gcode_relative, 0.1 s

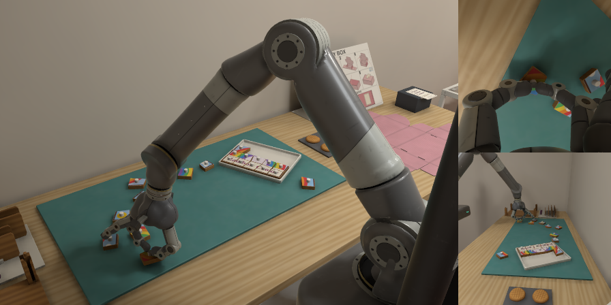R 543 292 45, 5 21 -98, 88 45 14, 5, tips 0 -17 158, 30 120 160, 0 11 160, -30 120 161. Base. Camera -216 596 806, 70 -51 -51, -59 -81 0

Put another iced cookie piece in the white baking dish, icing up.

G91 G1 X3.3 Y-7.6 Z13.0 A0.0 B0.0 C-1.9 S0.0
M100 (index) 0.0 -2.1 1.7
M100 (ring) 0.0 -3.0 2.2
